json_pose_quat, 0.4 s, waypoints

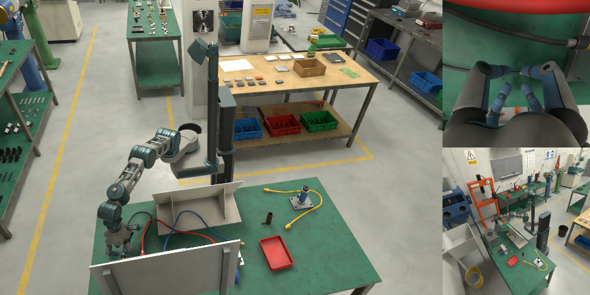R 436 591 43, 0 2 -100, 73 68 1, 37, tips 0 -28 158, 28 0 158, 0 28 158, -28 0 158. Base. Camera 194 1364 1271, -19 -73 -66, -98 22 4
{"arm": {"position": [0.436, 0.591, 0.043], "rotation": [0.001, -0.397, -0.918, -0.008], "gripper": 0.037, "thumb": [0.000, -0.028, 0.158], "index": [0.028, 0.000, 0.158], "middle": [0.000, 0.028, 0.158], "ring": [-0.028, 0.000, 0.158]}, "base": [0.000, 0.000, 0.000]}

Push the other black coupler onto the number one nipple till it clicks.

{"arm": {"position": [0.434, 0.591, 0.018], "rotation": [0.001, -0.397, -0.918, -0.007], "middle": [0.000, 0.027, 0.158]}}
